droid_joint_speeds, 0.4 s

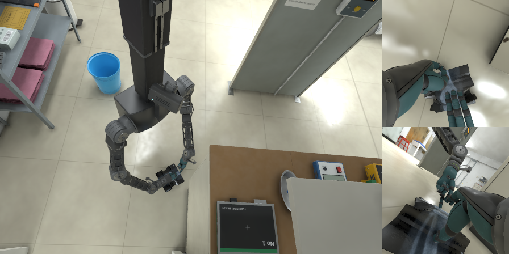R joints 16 26 -68 51 -27 42 41, 336 -68 41, 9 48 -87, 18 85 49, 92, tips 16 -4 124, 21 103 125, 4 103 125, -13 103 121. L joints -2 13 -37 75 36 -51 118, 347 4 66, 13 -89 -43, 7 -42 90, 0, tips 33 -78 94, 29 -110 122, 6 -40 64, -10 -37 59. Torso joints 20. Base. Camera 552 -416 1910, -21 38 -90, 68 72 15

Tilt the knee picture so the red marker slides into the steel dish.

[0.11, 0.09, -0.24, 0.25, -0.15, -0.42, 0.31, 0.00, 0.001, -0.011, 0.000, 0.000, 0.000, 0.000, 0.000, 0.000, 0.000, 0.000, 0.000, 0.000, 0.00, 0.00, 0.00, 0.00, 0.00, 0.00, 0.00, 1.00, 0.000, 0.000, 0.000, 0.000, 0.000, 0.000, 0.000, 0.000, 0.000, 0.000, 0.000, 0.000, 0.000, 0.000, 0.000, 0.000]
